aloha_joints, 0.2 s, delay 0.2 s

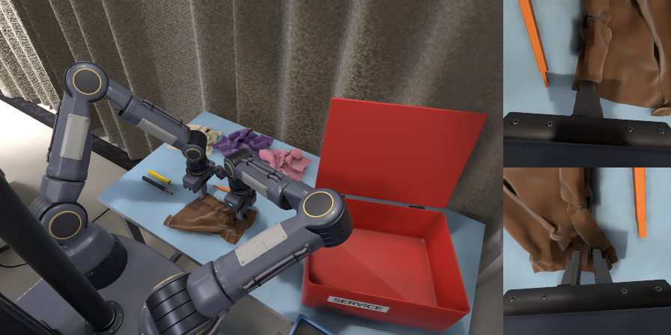R joints 24 57 59 108 -71 73 -21, 429 -95 32, 0 0 -100, 100 1 0, 17. L joints -7 44 19 106 -45 49 -33, 426 63 25, 0 0 -100, -100 0 0, 0. Torso joints 514. Base. Camera -66 -451 868, 59 38 -72, 54 -84 0
[-0.119, 0.765, 0.332, 1.856, -0.777, 0.856, -0.577, 0.00, 0.416, 0.999, 1.023, 1.877, -1.234, 1.278, -0.374, 0.15, 0.514, 0.000, 0.000, 0.000]

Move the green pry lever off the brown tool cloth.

[-0.114, 0.771, 0.329, 1.859, -0.782, 0.840, -0.577, 0.03, 0.413, 1.015, 1.003, 1.883, -1.255, 1.259, -0.362, 0.15, 0.514, 0.000, 0.000, 0.000]
